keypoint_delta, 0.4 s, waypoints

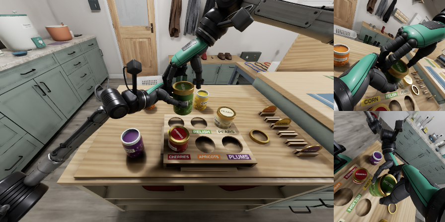R 56 187 331, 9 100 0, -99 9 -5, 81, tips 15 -2 125, 24 95 126, 6 95 126, -10 40 66, -22 39 60. L 53 231 329, 93 37 1, 1 0 -100, 65, tips 16 -8 125, 20 -88 125, 3 -88 125, -13 -85 121, -27 -84 109. Base. Head 0 30. Camera 434, 0 67 75, 100 0 0

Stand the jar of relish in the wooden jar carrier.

R501500499472504569522498432t500500500i499501500m500500500r500500500l500500500 L499499500501500514501500484t503467494i500519498m500510498r501504500l500500500 B500500500
